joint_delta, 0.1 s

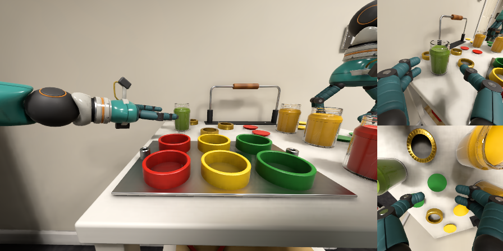R joints 135 126 -111 108 99 -85 -38, 368 -537 857, 0 0 -100, 69 73 0, 56, tips 0 -37 134, 12 36 136, -12 36 136. L joints 89 54 -72 102 134 1 29, 572 -81 863, 36 -92 -16, -93 -37 -1, 78, tips 0 48 145, 12 -47 147, -12 -47 147. Torso joints 355. Base. Camera 180 -30 926, 92 -31 -25, -32 -95 0

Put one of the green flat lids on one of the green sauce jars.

R496500494501498511499499t500500500i500500499m500500499 L501489499488498500499501t500500500i500500500m500500500 B500500500
